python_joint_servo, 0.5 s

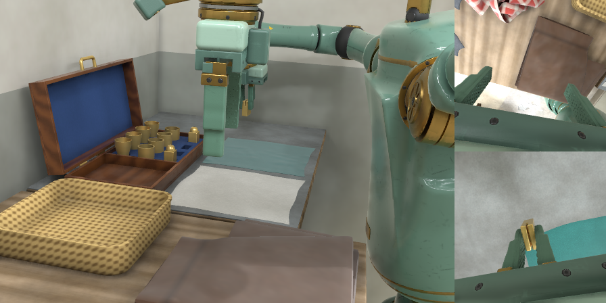R joints 116 82 -98 99 -141 122 -103, 459 -530 96, -5 -21 -98, -98 22 0, 16. L joints 20 129 7 115 162 -101 55, 396 385 259, 0 0 -100, 0 -100 0, 110. Torso joints 201. Base. Camera 317 954 411, 12 -95 -29, -99 -14 5
right.servo_j([2.022, 1.423, -1.717, 1.730, -2.456, 2.130, -1.797])
right.gripper.move(0.016)
left.servo_j([0.347, 2.251, 0.124, 2.013, 2.823, -1.769, 0.966])
left.gripper.move(0.110)
torso.move(0.201)
base.move(0.000, 0.000, 0.000)

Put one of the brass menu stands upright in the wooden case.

right.servo_j([1.961, 1.204, -1.670, 1.759, -2.414, 2.135, -1.600])
right.gripper.move(0.010)
left.servo_j([0.348, 2.250, 0.124, 2.013, 2.823, -1.769, 0.966])
